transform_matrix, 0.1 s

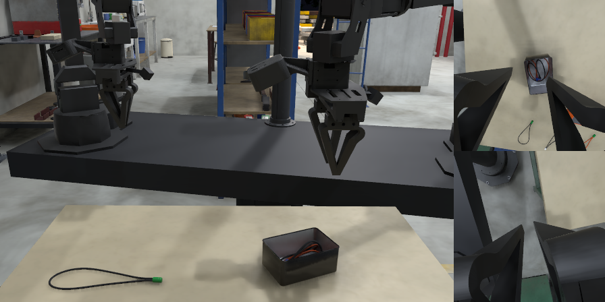R 308 -238 149, 3 -1 -100, 97 23 2, 13. L 433 129 147, -2 0 -100, 98 20 -2, 40. Camera 996 109 355, -92 -20 -33, -22 98 0
right matrix: -0.229 0.973 0.026 0.308 0.973 0.229 -0.014 -0.238 -0.019 0.023 -1.000 0.149; gripper: 0.013
left matrix: -0.201 0.980 -0.018 0.433 0.980 0.201 0.004 0.129 0.007 -0.017 -1.000 0.147; gripper: 0.040

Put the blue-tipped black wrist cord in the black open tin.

done
